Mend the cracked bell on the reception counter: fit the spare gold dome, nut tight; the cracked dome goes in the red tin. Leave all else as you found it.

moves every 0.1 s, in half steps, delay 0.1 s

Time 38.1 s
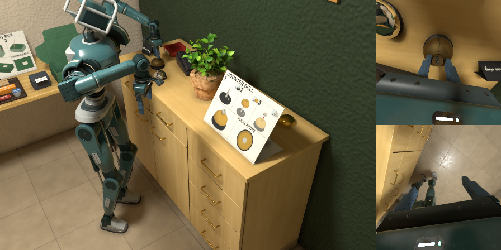C537 R449736597500600500479500402110e381694566 L444787813500600499460501592034e378696820

hold
L500500500502498501466
hold
L500500500500500500500
hold
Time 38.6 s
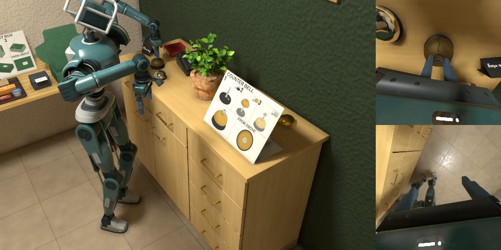C537 R449736597500600500479500402110e381694566 L444787813500600500461500592024e379696820

L499500502500484500500
L499500502500444500500e498500499
L499500502499408502500
L499500502499392502500
L499500502499390502500
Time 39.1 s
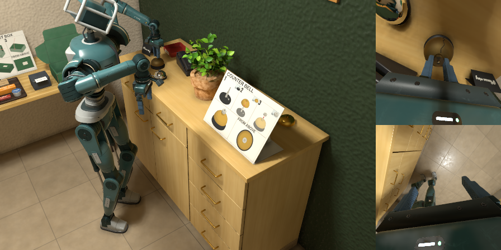C537 R449736597500600500479500402110e381694566 L444787813500600500419500558024e379695820

L499500502497390501500
L499500502497390501500e501494498
L499500502499390502500
L500502500499390502500
L500502500500390500500
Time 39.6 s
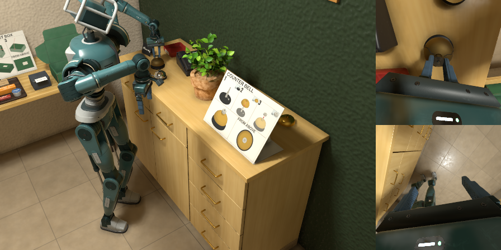C537 R449736597500600500479500402110e381693566 L444787813500600500403500474024e380693819

L501500503500390500500
L501500503497392501500e505492496
L501500503497390501500
L502502501499392502500
L500502500499392502500e509490496
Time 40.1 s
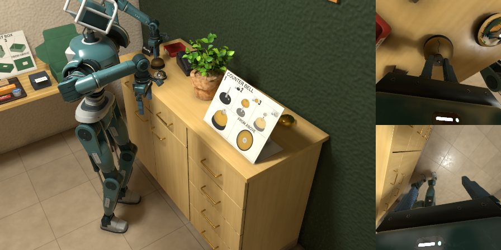C537 R449736597500600500479500402110e381694566 L444787813500600500468500405024e382690818

L499502502499390502500
L499502502499390502500
L499502502499390502500
L499502502499390502500e510488495
L499504502497390501500
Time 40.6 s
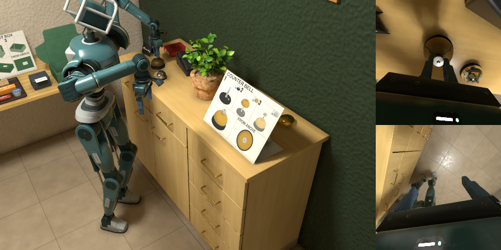C537 R449736597500600500479500402110e381694566 L444786813500600501568500427024e385686816

L499504502497392501500
L499504502499392502500
L499504502499390502500
L497504501499388502500e515484491
L496504502497390501500
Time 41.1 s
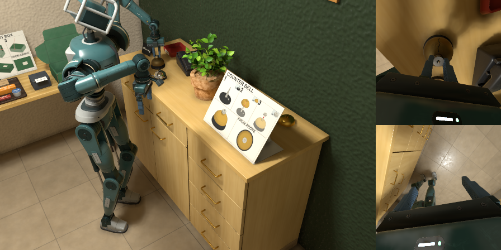C537 R449736597500600500479500402110e381694566 L445786813500600501600500506024e388682814

L496504502497392501500
L496504502498408503500
L496504502499446502500
L495504501499482502500
L495504501
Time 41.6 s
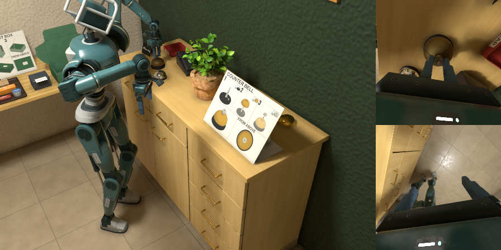C537 R449736597500600500479500402110e381694566 L445786813501600500571500571024e392677811

hold
L495500501
L495492501
L496482500
L497474501
